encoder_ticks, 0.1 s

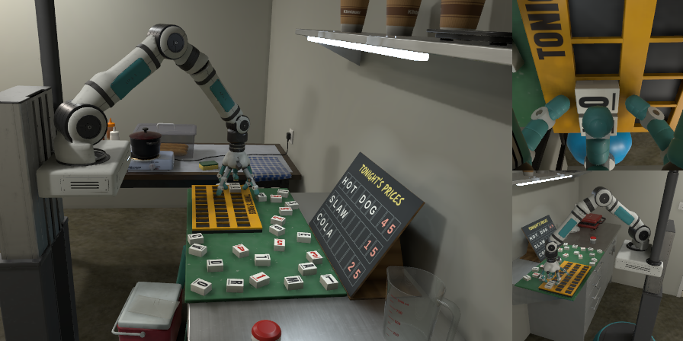R joints -33 45 95 0 40 -92, 538 309 47, 0 0 -100, -57 82 0, 102, tips 0 -119 127, 111 -36 129, 22 30 147, 13 -17 93, -35 -12 147. Torso joints 806. Base. Camera 365 -1251 653, 15 93 -32, 99 -14 5
1676,2559,3130,2050,2502,996,102,0,-119,127,111,-36,129,22,30,147,13,-17,93,-35,-12,147,806,0,0,2048

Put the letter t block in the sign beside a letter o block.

1675,2544,3135,2050,2511,996,102,0,-118,127,112,-36,130,22,30,147,13,-16,93,-35,-12,147,806,0,0,2048
